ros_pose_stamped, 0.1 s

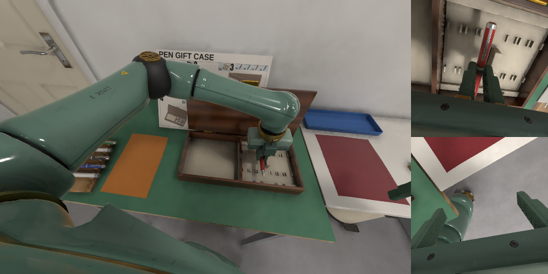R 429 -387 153, 0 0 -100, 0 -100 0, 110. L 473 -42 67, 3 -10 -99, 27 -96 11, 12. Base. Head 23 52. Camera 160 29 507, 57 24 -79, 39 -92 0
right_pose: {position: {x: 0.4288, y: -0.3871, z: 0.1533}, orientation: {x: 1.000, y: 0.000, z: 0.000, w: 0.001}}
right_gripper: {position: 0.1100}
left_pose: {position: {x: 0.4734, y: -0.0423, z: 0.0667}, orientation: {x: 0.989, y: 0.138, z: 0.009, w: 0.052}}
left_gripper: {position: 0.0121}
base: {forward: 0.0000, left: 0.0000, turn_left: 0.000}
head: {pan: 0.400, tilt: 0.908}

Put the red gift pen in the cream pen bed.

right_pose: {position: {x: 0.4286, y: -0.3869, z: 0.1534}, orientation: {x: 1.000, y: 0.000, z: 0.000, w: 0.001}}
left_pose: {position: {x: 0.4783, y: -0.0427, z: 0.0471}, orientation: {x: 0.989, y: 0.137, z: 0.011, w: 0.053}}
left_gripper: {position: 0.0083}
